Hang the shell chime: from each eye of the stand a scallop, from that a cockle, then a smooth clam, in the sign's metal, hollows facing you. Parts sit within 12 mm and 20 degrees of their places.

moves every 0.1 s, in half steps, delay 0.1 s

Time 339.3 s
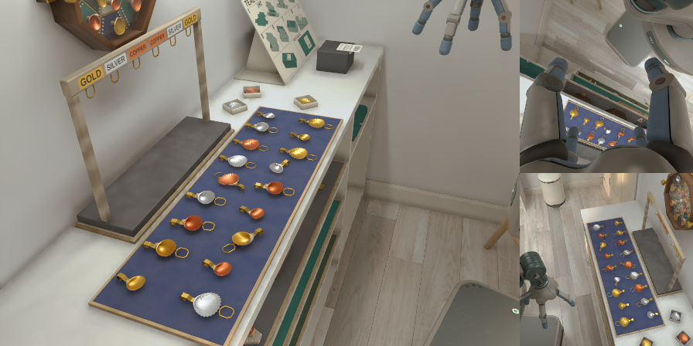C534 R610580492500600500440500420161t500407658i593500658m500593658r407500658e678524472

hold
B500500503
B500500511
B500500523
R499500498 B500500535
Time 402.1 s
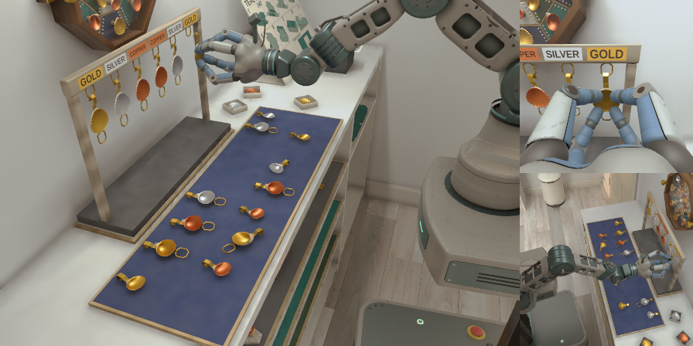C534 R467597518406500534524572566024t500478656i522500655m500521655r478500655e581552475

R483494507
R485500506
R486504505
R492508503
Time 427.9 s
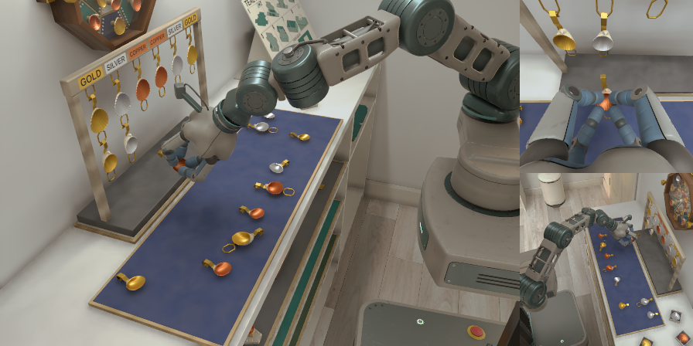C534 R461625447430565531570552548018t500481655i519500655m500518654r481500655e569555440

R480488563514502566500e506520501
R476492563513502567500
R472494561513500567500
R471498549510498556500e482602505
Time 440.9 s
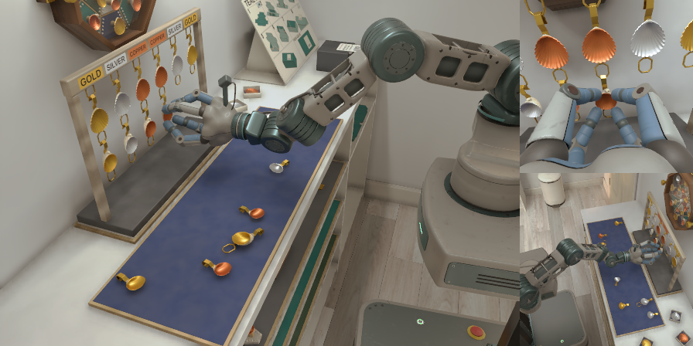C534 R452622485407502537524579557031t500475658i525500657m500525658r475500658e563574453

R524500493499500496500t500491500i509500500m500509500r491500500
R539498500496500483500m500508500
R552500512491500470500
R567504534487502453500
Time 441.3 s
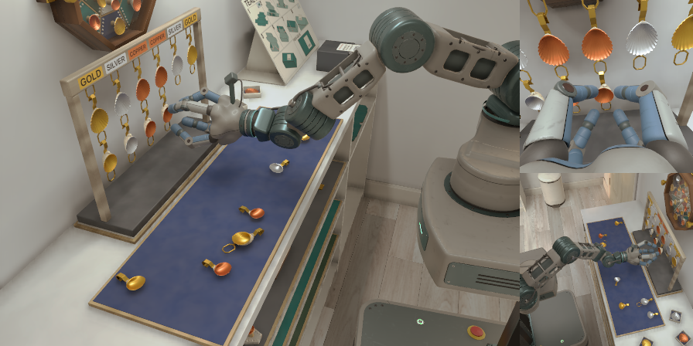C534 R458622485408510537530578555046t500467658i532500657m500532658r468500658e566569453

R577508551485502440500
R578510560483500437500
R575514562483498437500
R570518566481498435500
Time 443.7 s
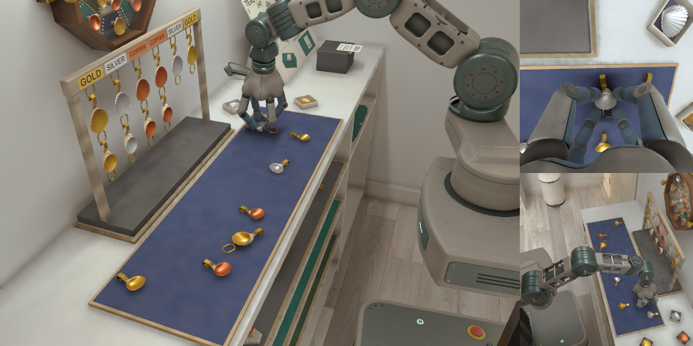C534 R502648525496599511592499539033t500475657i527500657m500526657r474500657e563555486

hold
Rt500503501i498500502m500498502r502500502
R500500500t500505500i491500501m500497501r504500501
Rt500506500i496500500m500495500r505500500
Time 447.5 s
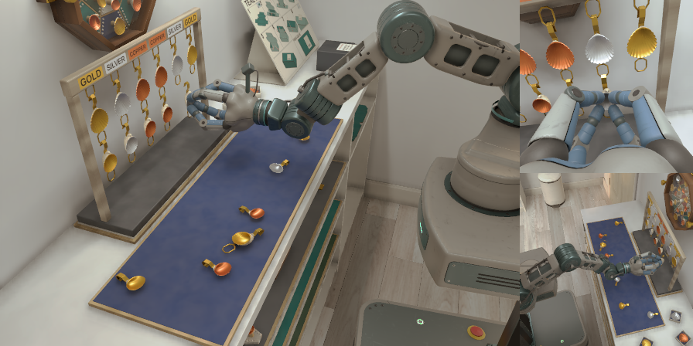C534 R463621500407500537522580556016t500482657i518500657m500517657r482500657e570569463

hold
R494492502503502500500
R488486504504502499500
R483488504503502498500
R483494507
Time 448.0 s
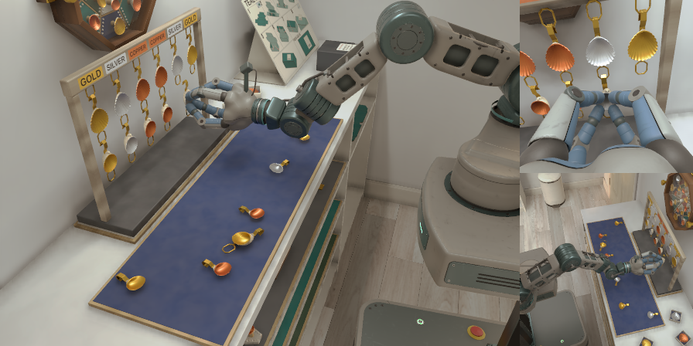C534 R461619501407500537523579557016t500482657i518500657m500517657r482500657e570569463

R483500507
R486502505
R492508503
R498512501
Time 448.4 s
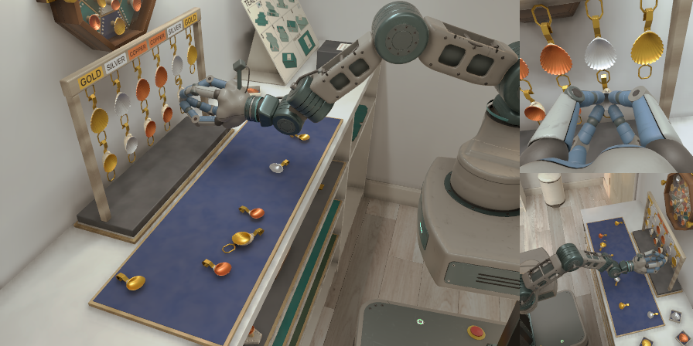C534 R458619502407500538524579557016t500482657i518500657m500517657r482500657e568569464

R501514502
R500512500
R500508500
hold
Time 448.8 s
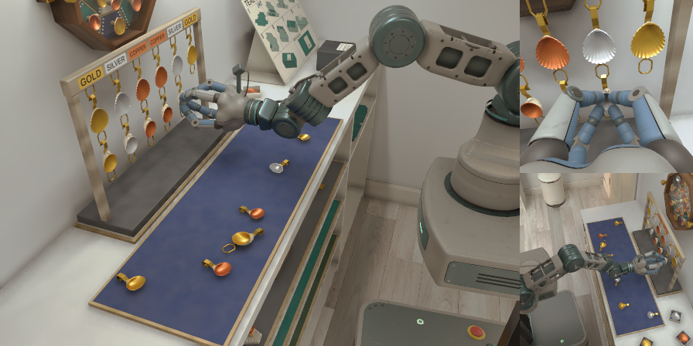C534 R458621502407500538524579557016t500482657i518500657m500517657r482500657e567571464

R500500500
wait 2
Rt500504497i492500496m500494496r508500496
Rt500498500i500500499m500502499r500500499
Rt500494500i506500500m500507500r495500500
Rt500493501i507500501m500507501r494500501
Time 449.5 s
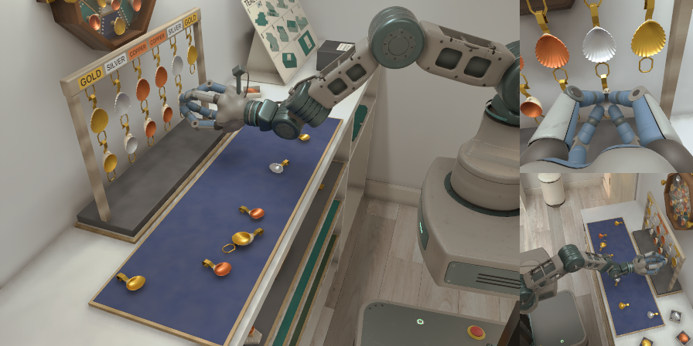C534 R458622502407500538524579557017t500482657i518500657m500518657r481500657e567572464

Ri507500501r493500501
Ri503500501r497500501
Ri501500500r499500500
hold
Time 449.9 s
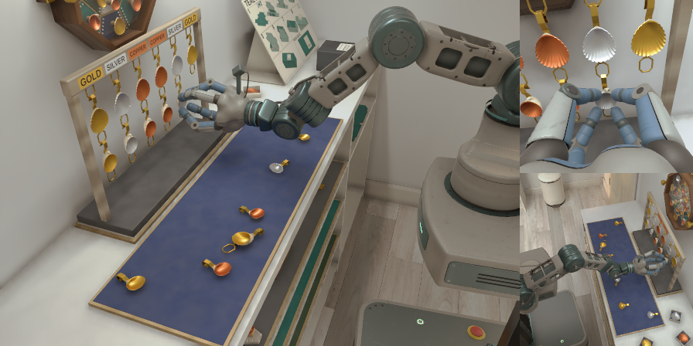C534 R458622502407500538524579557030t500475658i525500658m500524657r475500658e567572464

hold
R511500495t500496500i504500500m500505500r496500500
R522500490503498498500t500491500i509500500m500509500r491500500
R528498478519498482500
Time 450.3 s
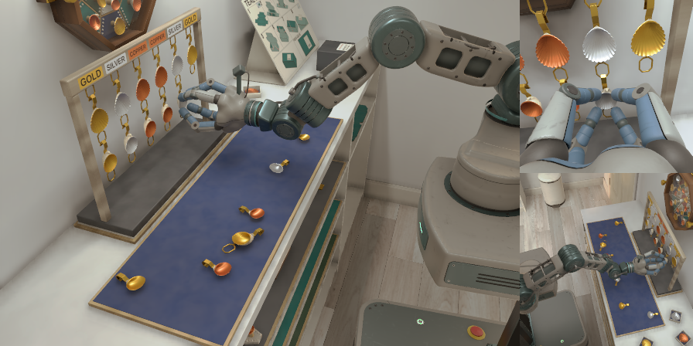C534 R460622501407501538524578557034t500473658i526500658m500526657r474500658e568571463

R529500468539496461500
R529500451558492443500
R531502437570486432500
R531502429573478427500
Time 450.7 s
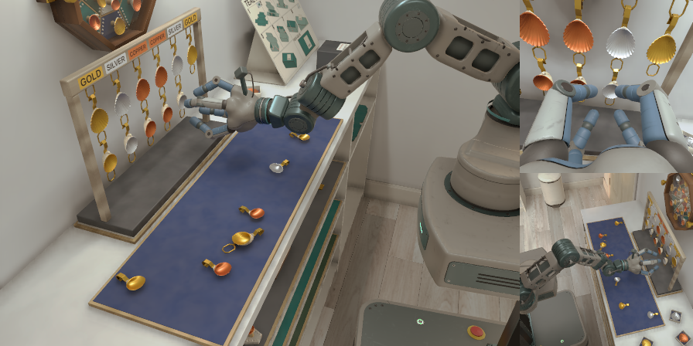C534 R465622495408514536538553576048t500467658i533500658m500533657r467500658e571561460

R529504426572472425500
R526506426569464425500
R524506422566458427500e520450479
R524506422563450429500
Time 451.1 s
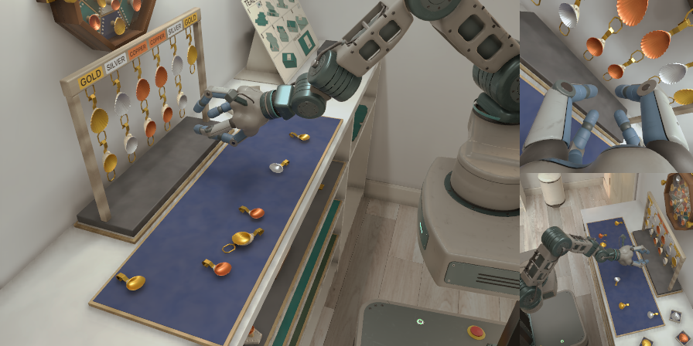C534 R472624479416542534530486594048t500466658i533500658m500533657r467500658e575545454

R523508421558444430500
R521510422555438432500
R520510420552434435500
R520510420546428436500
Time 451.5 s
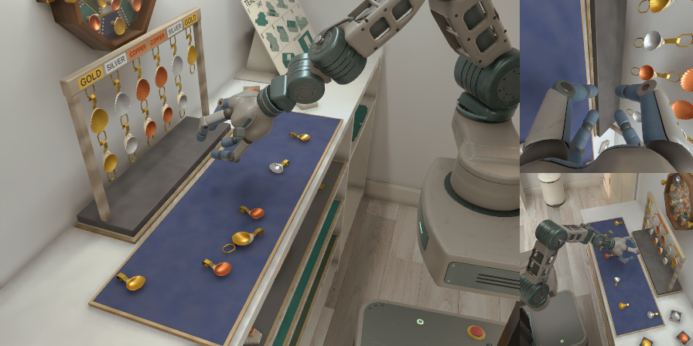C534 R478626463431567527475443578048t500466658i533500658m500533657r467500658e577538451

R517512420541424437500
R518514421536418440500
R517514420529414443500
R517516423523412445500e458512485
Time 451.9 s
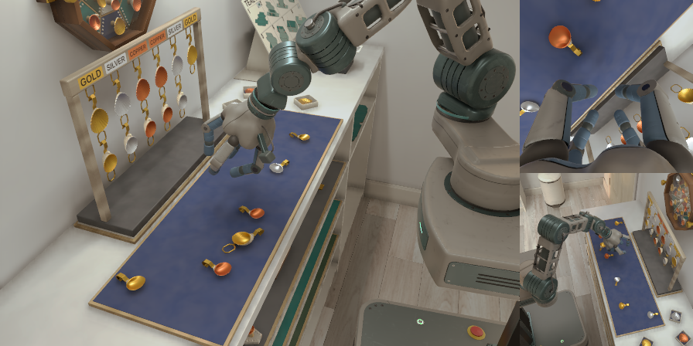C534 R483629446452586519419448528048t500466658i533500658m500533657r467500658e572535449

R515518424518408449500
R515520424512404450500
R513524428504404453500
R512530430496402456500
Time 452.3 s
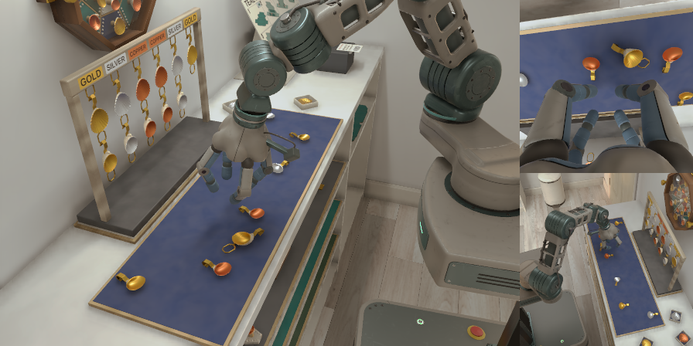C534 R488633429478597509410483461048t500466658i533500658m500533657r467500658e562537445

R513530438491404460500
R508530453488420469500
R504530468487440478500
R503524483491462487500
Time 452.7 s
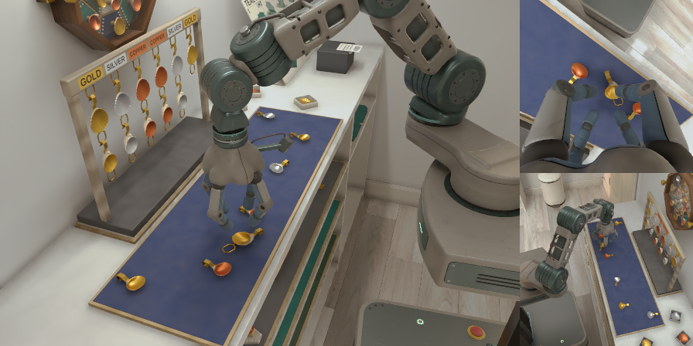C534 R491640416505600499452501412048t500466658i533500658m500533657r467500658e548543441

R501520492494480495500
R502512496
hold
hold
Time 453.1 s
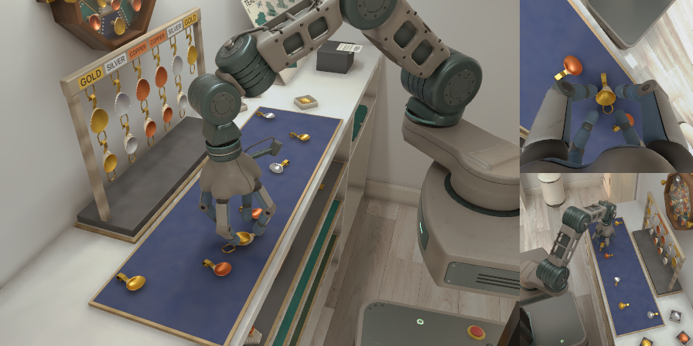C534 R492644413511599496470499405048t500466658i533500658m500533657r467500658e543546441

hold
R500508500500502500500t500505500i495500500m500495500r506500500e501510502
R500514500500504500500
R500516500t500505500i495500500m500495500r506500500
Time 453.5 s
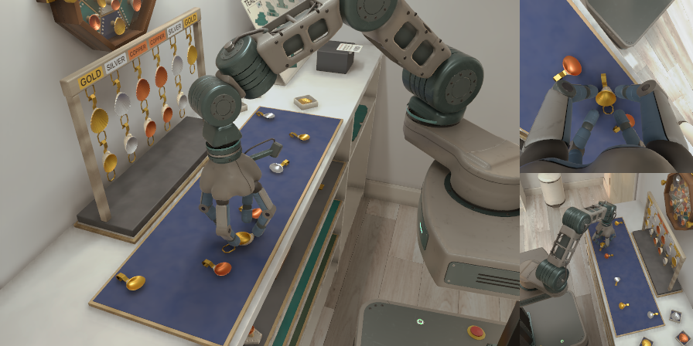C534 R492645413511599496469499405044t500469658i532500658m500531657r469500658e543547441

R499516498500502500500t500505500i495500500m500495500r505500500
R502512499t500503499i496500499m500496499r504500499
R500508500t500506498i491500497m500491497r509500497
Rt500502499i498500499m500498499r503500499
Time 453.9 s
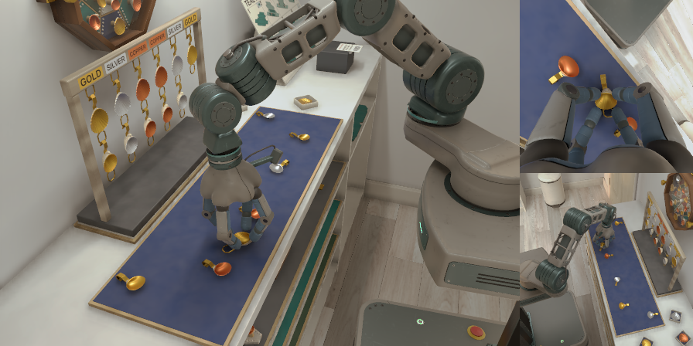C534 R492648413511599495468499405031t500475657i525500657m500525657r476500657e542548440

R500502500t500504499i495500498m500495498r506500498
Rt500499501i501500501m500501501r500500501
Rt500502500i496500499m500496499r504500499
Rt500505498i492500497m500492497r508500497
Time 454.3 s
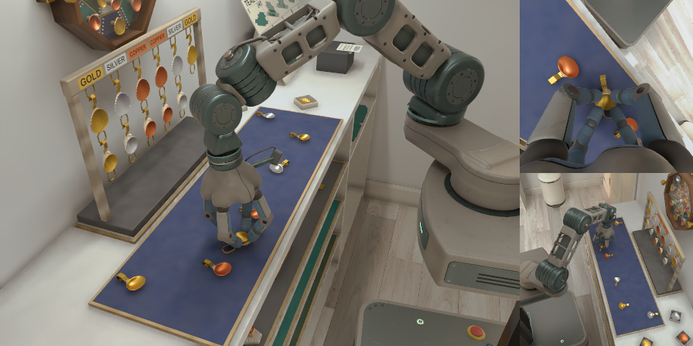C534 R492648413511599495468499405026t500477656i522500656m500522656r480500656e542548440

Ri491500496r509500496
Ri494500498r506500497
Rt500501500i496500499m500497499r504500498
Rt500499501m500498500
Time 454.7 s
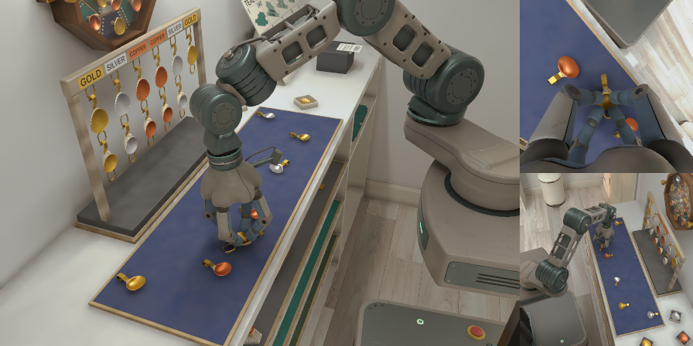C534 R492648413511599495468499405018t500481655i519500655m500518655r482500655e542548440

hold
Rm500498499
Rt500501499i495500498m500497498r505500498
Rt500500499i496500499m500498499r504500499
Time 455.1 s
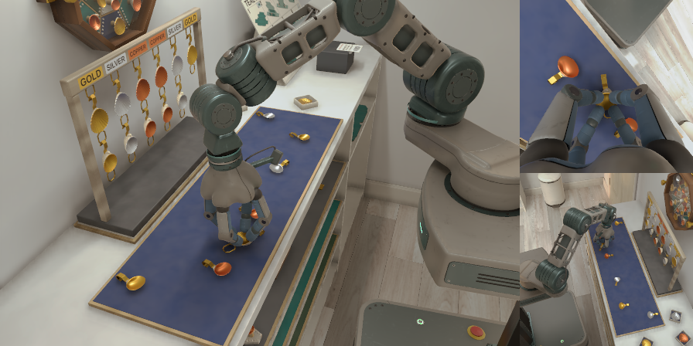C534 R492648413511599495468499405019t500481655i519500656m500518655r482500655e542548440

R500498500
R500496500i495500498m500497499r505500498
R500486503i496500498r504500498
R499474506t500501500i495500497m500496498r506500497
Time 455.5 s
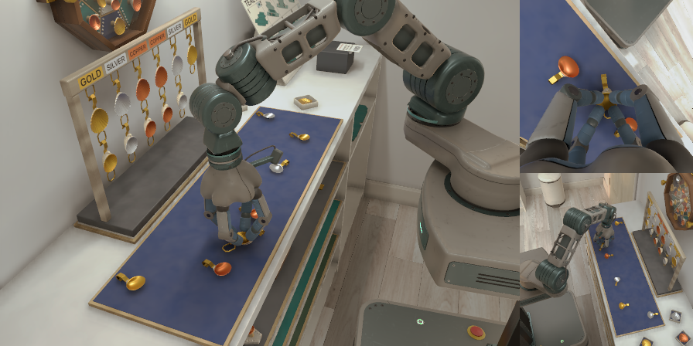C534 R492648413511599495468499405018t500481654i519500656m500518655r482500656e542548440

R498464518502514503500t500502500i493500497m500495498r507500497
R496458537508534511500i493500496m500494497r507500496
R496454557512560521500
R496456571512582531500
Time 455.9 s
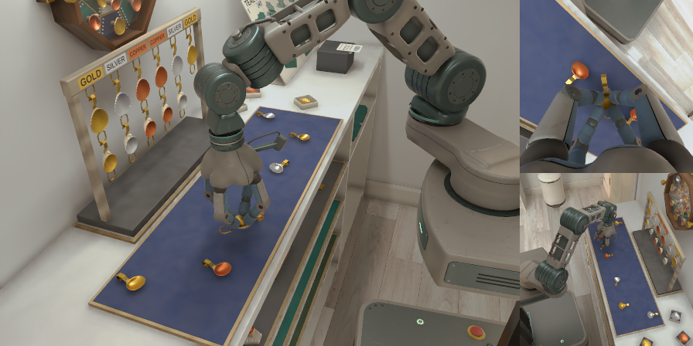C534 R491640419505600497452500412017t500482655i519500656m500518655r482500656e547544443

R493462581509594538500
R492468586504596541500i493500497e575474523
R492472586498596543500e572480523
R493476588490594546500e566486522
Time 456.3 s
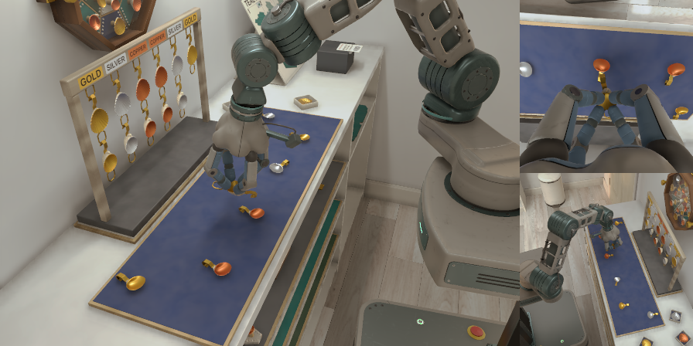C534 R488631439475597509407479471016t500483654i519500655m500517655r482500656e566535450

R490480587484592550500
R490482587478590552500
R492486586472586554500
R490486587467582557500
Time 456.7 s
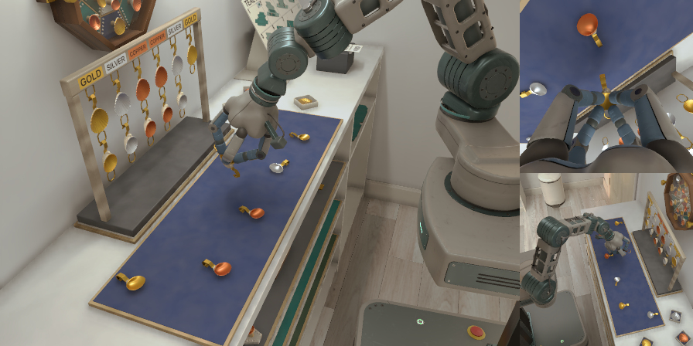C534 R485628456453586518419450530016t500483654i519500655m500517655r482500656e575534453

R489488586459578560500
R489490586453572562500
R487492587447568564500
R486494585444562566500e505530518
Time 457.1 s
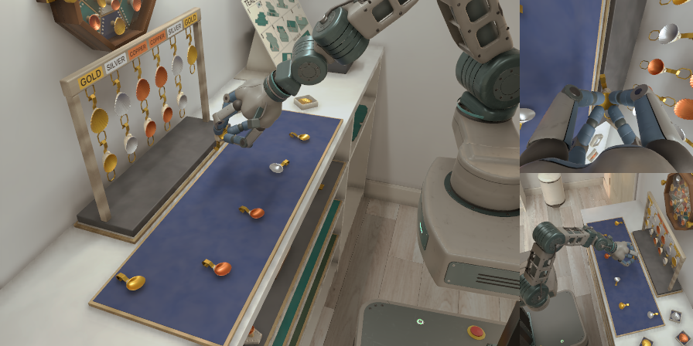C534 R482624475431568526476444579016t500483654i519500655m500517655r482500656e581534456

R484496585440556568500e500536522
R485496584437550571500e489542527
R484496585433544571500e482548534
R481498584428538572500e481556540
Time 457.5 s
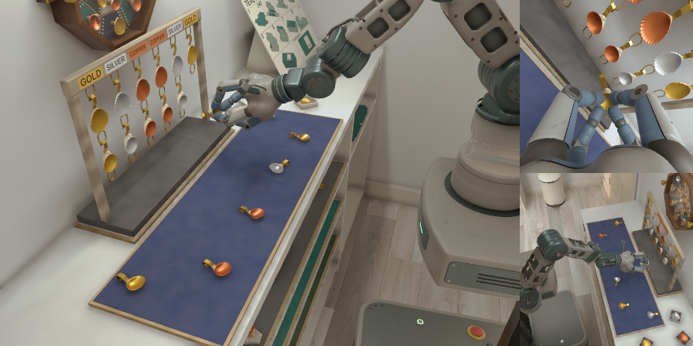C534 R478622493416542533531488594016t500483654i519500655m500517655r482500656e582541461

R480500583427530573500e480568545
R477500579425522574500
R478502569432514567500
R479502554446508555500
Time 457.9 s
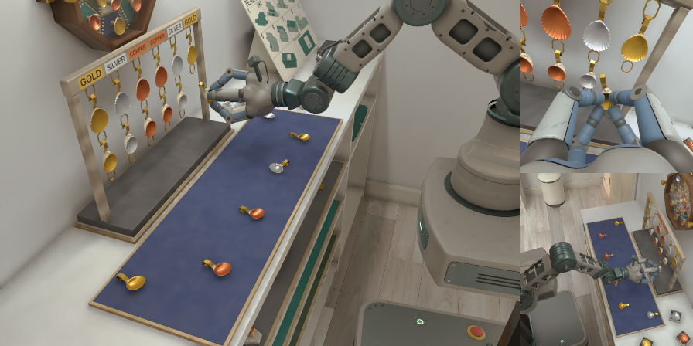C534 R474621510408514536537556574016t500483654i519500655m500517655r482500656e577554470

R481502533463504538500
R485502518479502522500
R491500511490500510500
Rt500499500i495500497m500497498r506500497
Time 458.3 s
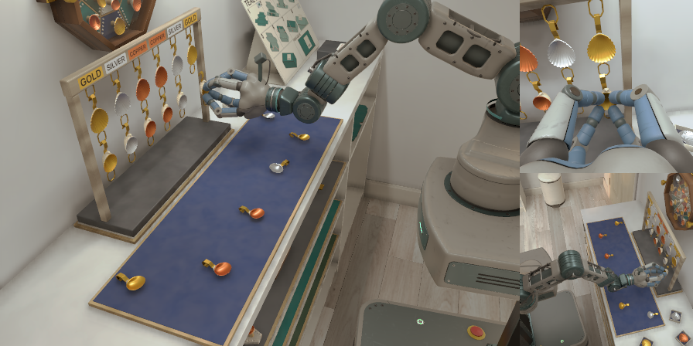C534 R470621517407501536523579557016t500483654i519500655m500517655r482500656e573564476

R498502501t500498501i497500499m500499500r504500499
R499502498500500500500
hold
Rm500499499
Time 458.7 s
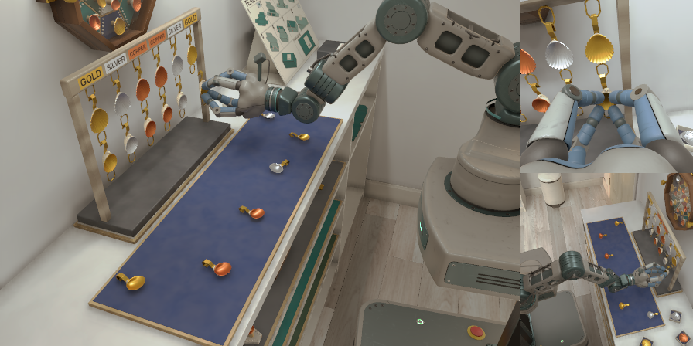C534 R470621517407500536522580556017t500482655i519500655m500517655r482500656e573565477

Ri496500498m500498499r504500497
R496496501500502503500r505500497
R490488502499502506500
R483488504499502506500
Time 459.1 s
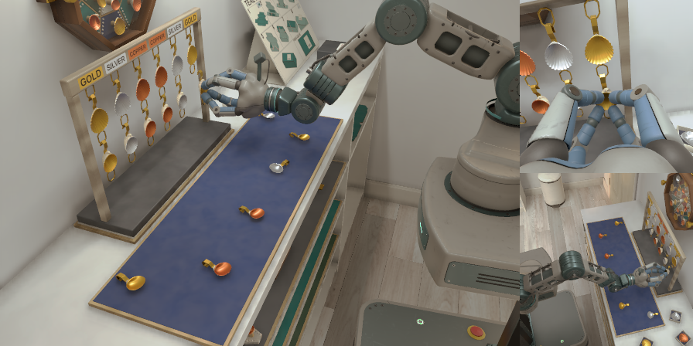C534 R469620517407499537521581555017t500481655i519500655m500517655r481500656e572565476

R483492507i495500498m500497499
R483498507t500500499r506500497
R485500506t500501499m500497498
R491506504i495500497
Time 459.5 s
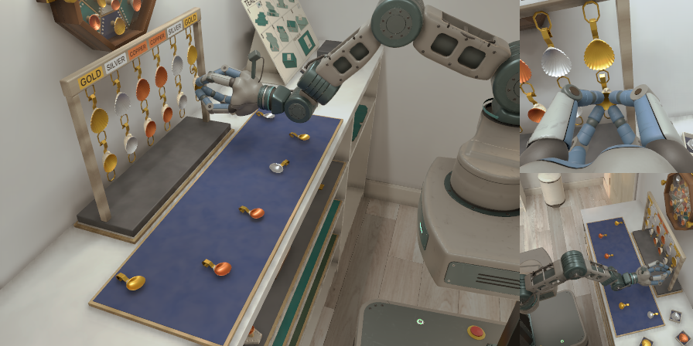C534 R465619518407498538520581555017t500482654i519500656m500517655r482500656e570566477

R494510502i494500497m500496498r507500497
R498514501t500501500i493500497m500495498
R500514500r508500496
R502510499
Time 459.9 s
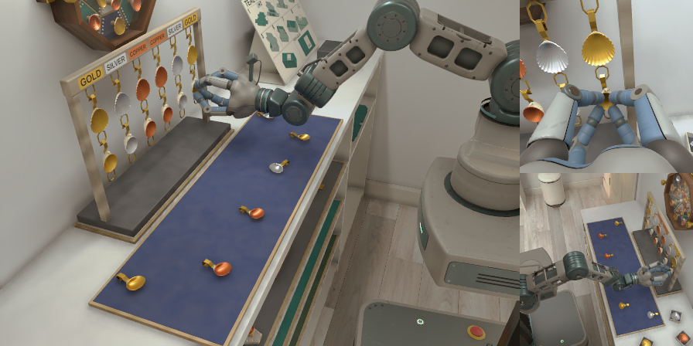C534 R464621519407498538520581555016t500482654i519500655m500517655r482500656e569568477

hold
R500502500
hold
hold
hold
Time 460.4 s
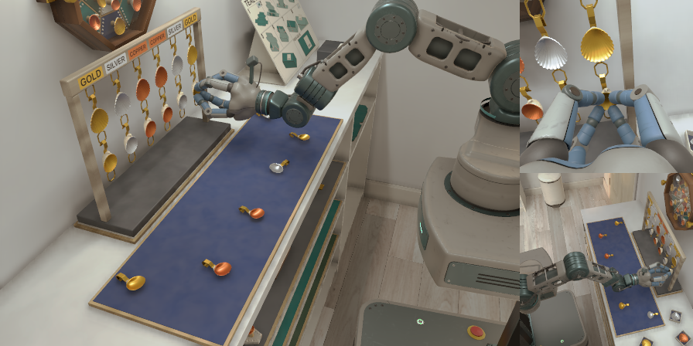C534 R464622519407498538520581555016t500483654i519500656m500517655r482500656e568569477

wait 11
Rt500499500i495500497m500497498r506500497
Rt500496502i500500499m500502501r500500499
Rt500494503i504500502m500506503r495500502
Rt500494503i506500502m500508503r494500502
Rt500496502r494500502
Ri503500501r497500501
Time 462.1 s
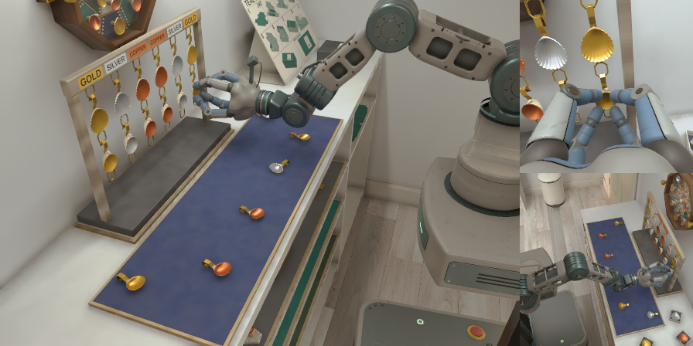C534 R464622519407498538520581555027t500477657i523500657m500522657r478500657e568569477

Rt500499500m500501500
R502500499t500494500i506500500m500506500r494500500
R511500495
R520500483499500498500i505500500
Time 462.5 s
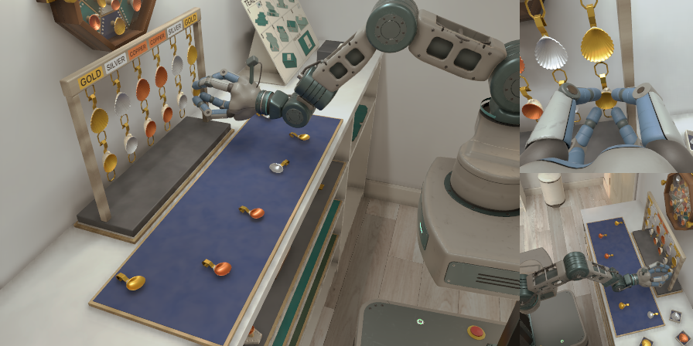C534 R465622519407498537520581555035t500473658i527500657m500527657r473500658e569569477

R522500458494498487500m500502500
R513500428489498474500
R501502397486498463500
R491504375484498460500e515440421
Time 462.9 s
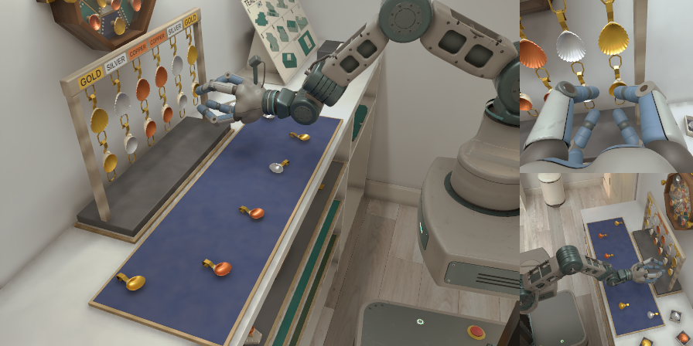C534 R468623507407512536530581551041t500470658i530500657m500530658r470500657e572562471

R482504366483500458500e511452422
R478506364483500458500
R474506365483498461500
R472508366483498461500
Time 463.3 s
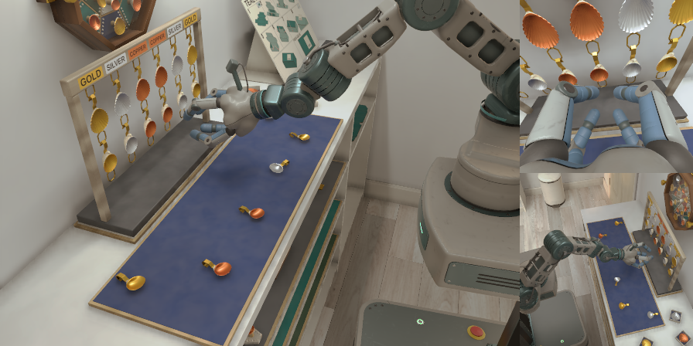C534 R465625479415542531552574542041t500470658i530500657m500530658r470500657e574551456

R472510366485498461500
R471510367485496461500
R469512368484496463500e448510463
R469514368483498461500e436520461
